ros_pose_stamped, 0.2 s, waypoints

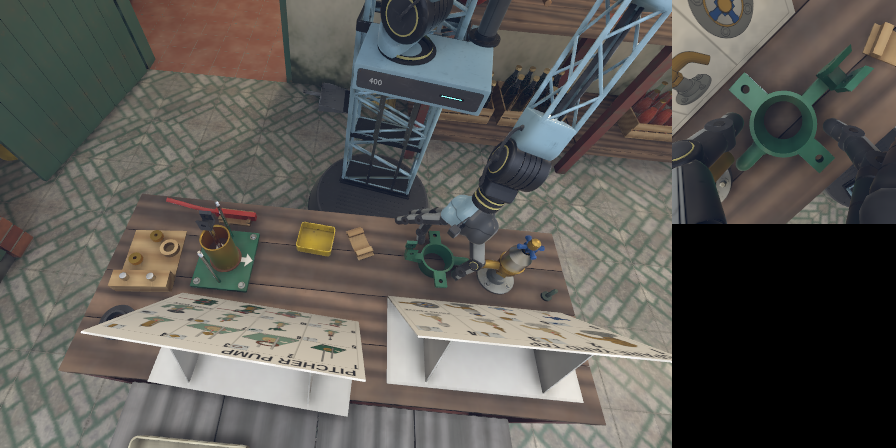R 547 210 55, 28 -20 -94, -59 -81 -1, 95, tips 0 -60 176, 30 125 157, 0 58 178, -30 125 157. Base. Camera 964 27 780, -50 -10 -86, -27 96 5
pose: {position: {x: 0.5473, y: 0.2096, z: 0.0549}, orientation: {x: 0.937, y: -0.303, z: 0.167, w: 0.051}}
gripper: {position: 0.0947}
thumb: {thumb_x: 0.0000, thumb_y: -0.0601, thumb_z: 0.1759}
index: {index_x: 0.0303, index_y: 0.1249, index_z: 0.1566}
middle: {middle_x: 0.0000, middle_y: 0.0579, middle_z: 0.1779}
ring: {ring_x: -0.0303, ring_y: 0.1246, ring_z: 0.1572}
base: {forward: 0.0000, left: 0.0000, turn_left: 0.000}

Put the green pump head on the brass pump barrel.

pose: {position: {x: 0.5475, y: 0.2094, z: 0.0439}, orientation: {x: 0.937, y: -0.303, z: 0.167, w: 0.050}}
gripper: {position: 0.0940}
thumb: {thumb_x: 0.0000, thumb_y: -0.0596, thumb_z: 0.1759}
index: {index_x: 0.0303, index_y: 0.1249, index_z: 0.1574}
middle: {middle_x: 0.0000, middle_y: 0.0580, middle_z: 0.1779}
ring: {ring_x: -0.0303, ring_y: 0.1238, ring_z: 0.1576}
base: {forward: -0.0001, left: 0.0000, turn_left: 0.000}
